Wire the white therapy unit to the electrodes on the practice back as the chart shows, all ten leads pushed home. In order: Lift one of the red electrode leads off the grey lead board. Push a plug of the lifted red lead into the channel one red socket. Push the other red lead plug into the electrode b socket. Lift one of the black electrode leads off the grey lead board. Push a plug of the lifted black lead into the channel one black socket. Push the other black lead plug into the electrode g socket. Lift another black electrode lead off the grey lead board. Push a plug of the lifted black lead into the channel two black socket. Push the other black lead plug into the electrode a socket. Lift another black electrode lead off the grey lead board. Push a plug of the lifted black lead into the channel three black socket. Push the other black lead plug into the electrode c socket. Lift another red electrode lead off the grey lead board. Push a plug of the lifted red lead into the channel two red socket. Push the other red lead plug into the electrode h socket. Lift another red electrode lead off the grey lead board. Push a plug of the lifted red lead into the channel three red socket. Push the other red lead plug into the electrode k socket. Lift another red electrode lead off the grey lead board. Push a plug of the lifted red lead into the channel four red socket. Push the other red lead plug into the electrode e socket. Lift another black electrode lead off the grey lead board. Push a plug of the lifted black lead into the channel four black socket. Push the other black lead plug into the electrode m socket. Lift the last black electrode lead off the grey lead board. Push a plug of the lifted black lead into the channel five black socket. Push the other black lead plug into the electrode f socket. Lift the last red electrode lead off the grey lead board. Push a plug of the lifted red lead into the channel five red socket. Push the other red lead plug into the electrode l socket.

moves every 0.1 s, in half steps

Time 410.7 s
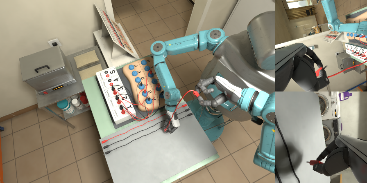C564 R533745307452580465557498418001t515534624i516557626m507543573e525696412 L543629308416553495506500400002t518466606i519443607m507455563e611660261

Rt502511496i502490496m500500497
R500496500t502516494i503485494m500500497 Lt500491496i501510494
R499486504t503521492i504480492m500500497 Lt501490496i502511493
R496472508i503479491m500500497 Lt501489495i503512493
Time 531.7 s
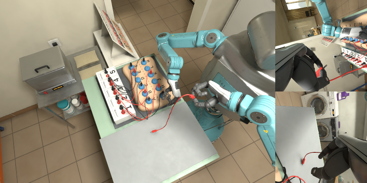C564 R534719339448580468553501415017t515524624i515570626m506543574e535706441 L545645313416554495505500400001t519465606i518443607m507456563e625659250

R537512434499496498500 L487464494
R529516443 L485470493
R517522452 L485472493
R506528456500498500500 L485472494
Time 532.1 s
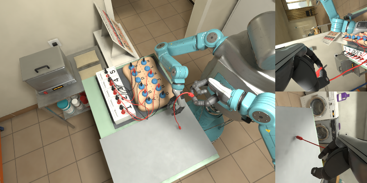C564 R539723327450580468554500416017t515524624i515570626m506543574e534713426 L542638312416554495505500400001t519465606i518443607m507456563e623655253

R499532460 L485472494
R498532463 L488470496
R498532463 L495468498e498476511
R496530463 L499470498e499474511
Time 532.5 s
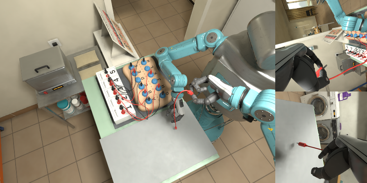C564 R538730319450580467555500416017t515524624i515570626m506543574e535717419 L540632311416554495506500400001t519465606i518443607m507456563e621651256

R495528466 L500478500
R497524472 L498488501
R497516480 L500492500
R498510488
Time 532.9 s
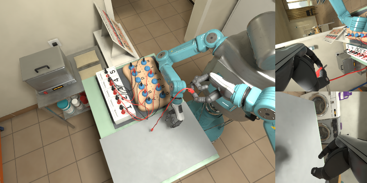C564 R538734314450580467555500416017t515524624i515570626m506543574e536719414 L540629311416554495505500400001t519465606i518443607m507456563e621648257

hold
hold
hold
hold
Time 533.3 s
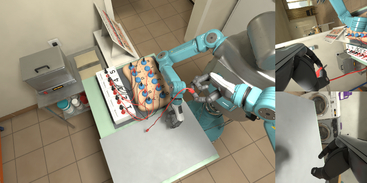C564 R538735313450580467555500416017t515524624i515570626m506543574e537719414 L540629311416554495506500400001t519465606i518443607m507456563e621648257

hold
hold
hold
hold
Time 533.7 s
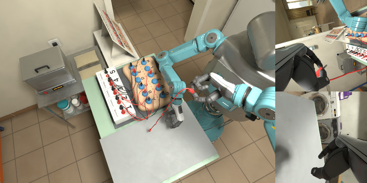C564 R538735313450580467555500416017t515524624i515570626m506543574e537719414 L540629311416554495506500400001t519465606i518443607m507456563e621648257

hold
hold
hold
hold
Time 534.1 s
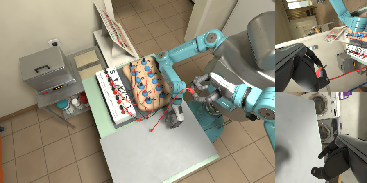C564 R538735313450580467555500416017t515524624i515570626m506543574e537719414 L540629311416554495506500400001t519465606i518443607m507456563e621648257

hold
hold
hold
Lt501492496i502509495
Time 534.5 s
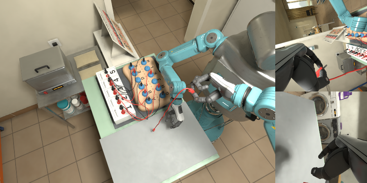C564 R538735313450580467555500416017t515524624i515570626m506543574e537719414 L540629311416554495506500400001t519465606i518443607m507456563e621648257

hold
hold
hold
hold
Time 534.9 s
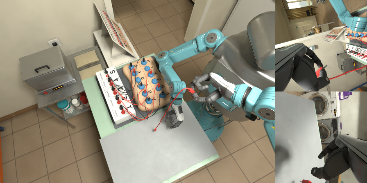C564 R538735313450580467555500416017t515524624i515570626m506543574e537719414 L540629311416554495506500400001t519465606i519443607m507456563e621648257

hold
hold
hold
hold
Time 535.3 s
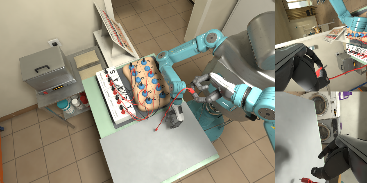C564 R538735313450580467555500416017t515524624i515570626m506543574e537719414 L540629311416554495506500400001t519465606i519443607m507456563e621648257

hold
hold
hold
hold
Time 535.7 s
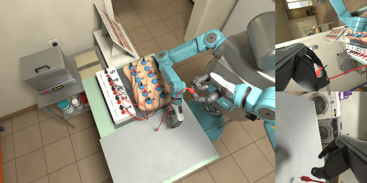C564 R538735313450580467555500416017t515524624i515570626m506543574e537719414 L540629311416554495506500400001t519465606i519443607m507456563e621648257

hold
hold
hold
hold
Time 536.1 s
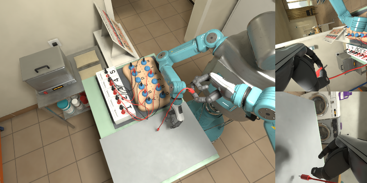C564 R538735313450580467555500416017t515524624i515570626m506543574e537719414 L540629311416554495506500400001t519465606i519443607m507456563e621648257

hold
hold
hold
hold
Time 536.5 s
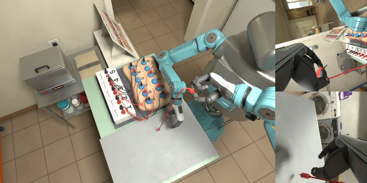C564 R538735313450580467555500416017t515524624i515570626m506543574e537719414 L540629311416554495506500400001t519465606i519443607m507456563e621648257

hold
hold
hold
hold
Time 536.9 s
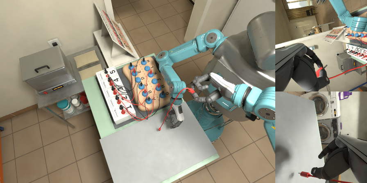C564 R538735313450580467555500416017t515524624i515570626m506543574e537719414 L540629311416554495506500400001t519465606i519443607m507456563e621648257

hold
hold
hold
hold
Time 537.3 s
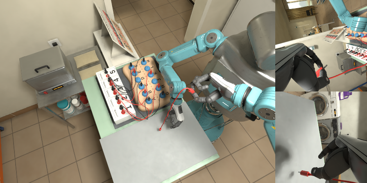C564 R538735313450580467555500416017t515524624i515570626m506543574e537719414 L540629311416554495506500400001t519465606i519443607m507456563e621648257

hold
hold
hold
hold
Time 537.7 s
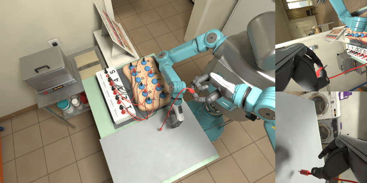C564 R538735313450580467555500416017t515524624i515570626m506543574e537719414 L540629311416554495506500400001t519465606i519443607m507456563e621648257

hold
hold
hold
hold
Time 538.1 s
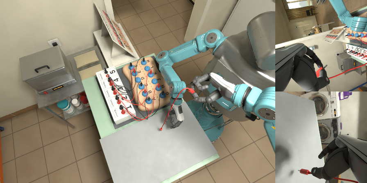C564 R538735313450580467555500416017t515524624i515570626m506543574e537719414 L540629311416554495506500400001t519465606i519443607m507456563e621648257

hold
hold
hold
hold
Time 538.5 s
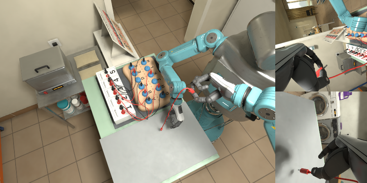C564 R538735313450580467555500416017t515524624i515570626m506543574e537719414 L540629311416554495506500400001t519465606i519443607m507456563e621648257

hold
hold
hold
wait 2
Lt500492497
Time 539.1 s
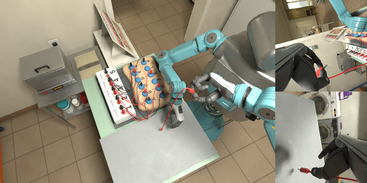C564 R538735313450580467555500416017t515524624i515570626m506543574e537719414 L540629311416554495506500400001t519465606i519443607m507456563e621648257

hold
hold
hold
hold
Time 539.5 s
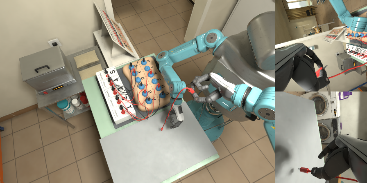C564 R538735313450580467555500416017t515524624i515570626m506543574e537719414 L540629311416554495506500400001t519466606i519443608m507456563e621648257

hold
hold
hold
hold
hold
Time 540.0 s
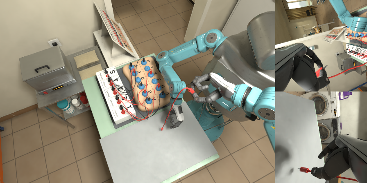C564 R538735313450580467555500416017t515524624i515570626m506543574e537719414 L540629311416554495506500400001t519466606i519443608m507456563e621648257

R485504499498494501500
R472512499497490503500
R471524495497490503500
R476532491
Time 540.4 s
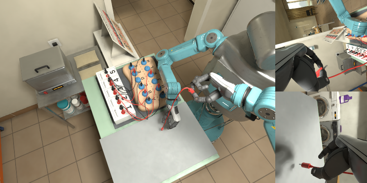C564 R533738312451579463560500420017t515524624i515570626m506543574e536719416 L540629311416554495506500400001t519465606i519443608m507456563e621648257

R482536489498498501500
R485538488
R486534490
R489526493
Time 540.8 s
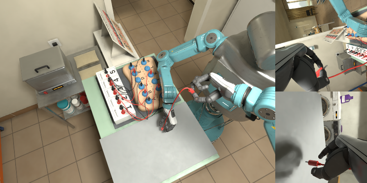C564 R529745310451578462560499420017t515524624i515570626m506543574e538721416 L540629311416554495506500400001t519466606i519443608m507456563e621648257

R494514496
hold
R500500500
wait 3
Rt500501500i500497500
Rt500505500i500493500
hold
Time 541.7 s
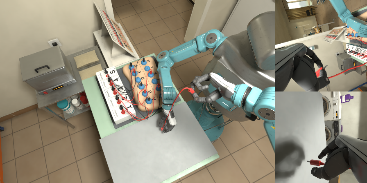C564 R529747310451578462560499420015t515525624i515568626m506543574e538721416 L540629311416554495506500400001t519466606i519443608m507456563e621648257

Rt500505500i500493499
Rt500504500i501493499
Rt500504500i501494500
Rt500504500
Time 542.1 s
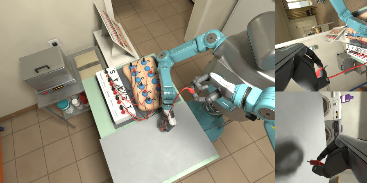C564 R529747310451578462560499420005t515531624i516559625m506543574e538721416 L540629311416554495506500400001t519466606i519443608m507456563e621648257

Rt500504500i500497500
Rt500505500
Rt500503499i500495498
Rt501509497i502489496m500500498
